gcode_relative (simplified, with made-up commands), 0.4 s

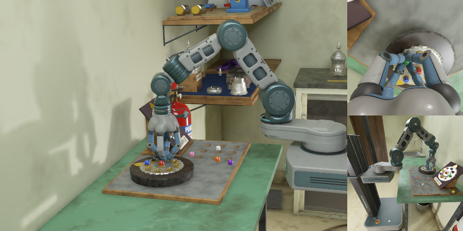R 598 96 69, 0 0 -100, -9 100 0, 11, tips 0 -13 156, 17 0 156, 0 17 157, -13 0 157. Base. Camera 12 1668 688, 32 -91 -27, -95 -32 -5

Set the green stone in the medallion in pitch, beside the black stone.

G91 G1 X-0.7 Y-1.0 Z15.9 A0.0 B0.0 C0.0 S0.0
M100 (thumb) 0.0 -18.2 9.7
M100 (index) 28.7 0.0 17.3
M100 (middle) -1.0 29.4 18.7
M100 (ring) -28.0 0.0 17.5
